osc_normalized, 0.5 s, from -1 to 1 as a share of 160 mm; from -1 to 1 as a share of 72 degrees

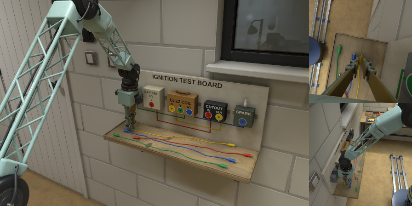R 828 126 25, 4 9 -100, 100 5 5, 14. Camera -186 -646 706, 79 47 -39, 50 -86 -3

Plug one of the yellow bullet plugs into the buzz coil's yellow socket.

[-0.008, -0.017, 0.113, 0.000, 0.000, -0.007, 1.00]
